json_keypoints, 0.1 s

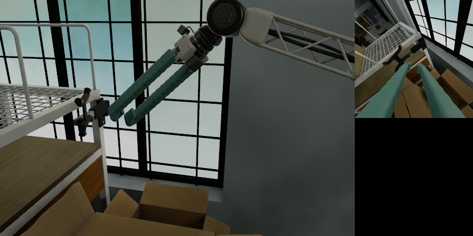R 1088 -143 1414, 73 -4 -68, -50 -71 -49, 33. Camera 737 610 1688, 22 -92 -33, -97 -24 0
{"arm": {"points": [1000.2, -138.6, 1495.4, 1101.0, -124.5, 1426.7, 1074.9, -162.2, 1400.8]}}

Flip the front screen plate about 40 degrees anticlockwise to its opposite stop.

{"arm": {"points": [968.6, -137.9, 1506.6, 1077.7, -111.2, 1445.6, 1033.5, -174.3, 1402.7]}}
